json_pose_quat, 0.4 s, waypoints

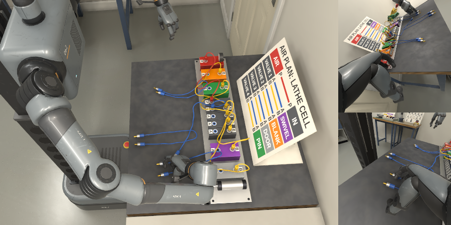R 418 -313 29, -44 -18 -88, -20 97 -10, 39, tips 17 9 116, 27 84 117, 6 44 75, -13 40 67. L 438 353 123, 0 1 -100, -57 82 1, 39, tips 17 -8 116, 27 -85 117, 6 -44 75, -13 -40 66. Base. Camera 451 -737 1137, -2 54 -84, 100 -4 -5
{"right": {"position": [0.418, -0.313, 0.029], "rotation": [0.232, 0.088, -0.966, 0.072], "gripper": 0.039, "thumb": [0.017, 0.009, 0.116], "index": [0.027, 0.084, 0.117], "middle": [0.006, 0.044, 0.075], "ring": [-0.013, 0.040, 0.067]}, "left": {"position": [0.438, 0.353, 0.123], "rotation": [0.002, -0.296, 0.955, 0.004], "gripper": 0.039, "thumb": [0.017, -0.008, 0.116], "index": [0.027, -0.085, 0.117], "middle": [0.006, -0.044, 0.075], "ring": [-0.013, -0.040, 0.066]}, "base": [0.000, 0.000, 0.000]}

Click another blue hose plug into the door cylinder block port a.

{"right": {"position": [0.417, -0.314, 0.025], "rotation": [0.231, 0.088, -0.966, 0.070], "thumb": [0.017, 0.008, 0.116], "index": [0.027, 0.085, 0.117]}, "left": {"gripper": 0.040, "index": [0.027, -0.085, 0.118]}}
